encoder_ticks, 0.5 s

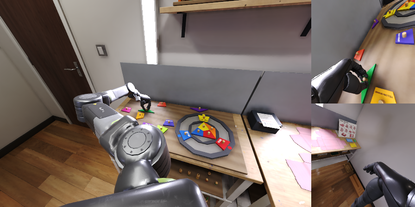R joints 19 128 27 92 125 -90 17, 313 -386 552, 0 0 -100, 100 0 0, 96, tips 15 -12 123, 21 106 124, 4 106 125, -13 107 122, -28 104 102. L joints 103 129 -112 68 120 -47 -53, 65 777 38, 0 0 -100, -93 -38 0, 6, tips 15 -35 125, 24 -57 126, 6 -55 126, -10 -41 66, -21 -39 60. Torso joints 277. Base. Head 79 36. Camera 30 87 582, 12 80 -59, 98 -19 -5
2269,3505,2350,3090,3473,1026,2245,96,15,-12,123,21,106,124,4,106,125,-13,107,122,-28,104,102,3214,3519,773,2824,3409,1509,1446,6,15,-35,125,24,-57,126,6,-55,126,-10,-41,66,-21,-39,60,277,0,0,2048,2948,2453

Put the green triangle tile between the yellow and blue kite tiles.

2269,3504,2350,3090,3472,1026,2245,96,15,-12,123,21,106,124,4,106,125,-13,107,122,-28,104,102,3151,3532,832,2883,3395,1514,1516,0,16,-41,123,23,-53,125,6,-55,125,-10,-41,62,-21,-39,57,277,0,0,2048,2948,2453
